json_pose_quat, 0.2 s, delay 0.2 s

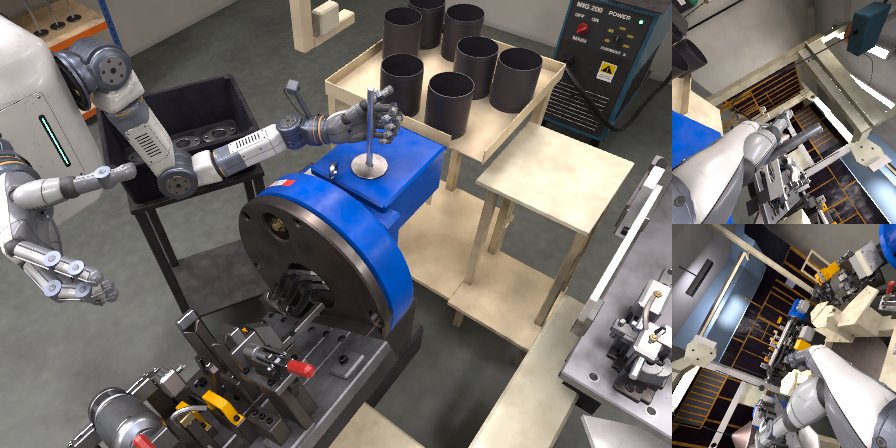R 516 -57 1530, 80 60 9, 60 -78 -18, 96, tips 15 -12 123, 21 106 124, 4 106 125, -13 107 122, -28 104 102. L 453 497 1257, 94 -24 23, -23 -97 -7, 0, tips 64 -96 80, 22 -62 93, 5 -64 97, -12 -59 92, -30 -54 80. Camera 893 -164 1887, -44 50 -75, 77 63 -3
{"right": {"position": [0.516, -0.057, 1.530], "rotation": [0.294, -0.658, -0.154, -0.676], "gripper": 0.096, "thumb": [0.015, -0.012, 0.123], "index": [0.021, 0.106, 0.124], "middle": [0.004, 0.106, 0.125], "ring": [-0.013, 0.107, 0.122], "little": [-0.028, 0.104, 0.102]}, "left": {"position": [0.453, 0.497, 1.257], "rotation": [0.070, 0.612, -0.099, 0.782], "gripper": 0.000, "thumb": [0.064, -0.096, 0.080], "index": [0.022, -0.062, 0.093], "middle": [0.005, -0.064, 0.097], "ring": [-0.012, -0.059, 0.092], "little": [-0.030, -0.054, 0.080]}}

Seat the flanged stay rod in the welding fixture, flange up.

{"left": {"position": [0.458, 0.483, 1.257], "index": [0.023, -0.052, 0.077], "middle": [0.005, -0.052, 0.080], "ring": [-0.012, -0.049, 0.075], "little": [-0.029, -0.047, 0.066]}}
